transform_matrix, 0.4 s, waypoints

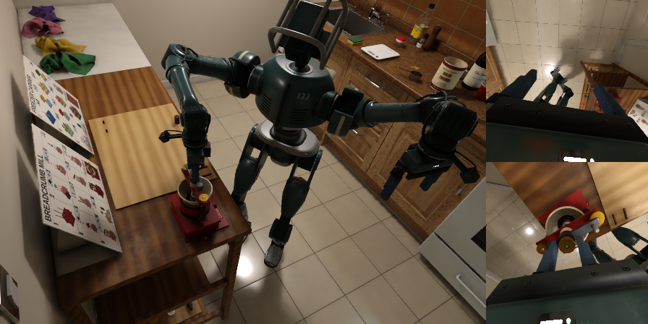R 529 -116 250, 0 1 -100, -79 -61 -1, 37. L 438 432 433, 0 1 -100, 72 -69 0, 110. Base. Camera 1095 266 989, -66 -27 -71, -47 88 10
right matrix: 0.611 -0.792 0.002 0.529 -0.792 -0.611 0.009 -0.116 -0.006 -0.007 -1.000 0.250; gripper: 0.037
left matrix: 0.691 0.723 0.000 0.438 0.723 -0.691 0.005 0.432 0.004 -0.003 -1.000 0.433; gripper: 0.110
base: 0.000 0.000 0.000

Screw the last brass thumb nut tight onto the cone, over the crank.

right matrix: 0.999 0.039 0.006 0.529 0.039 -0.999 0.010 -0.117 0.007 -0.010 -1.000 0.249
left matrix: 0.691 0.723 0.001 0.438 0.723 -0.691 0.006 0.432 0.004 -0.003 -1.000 0.433
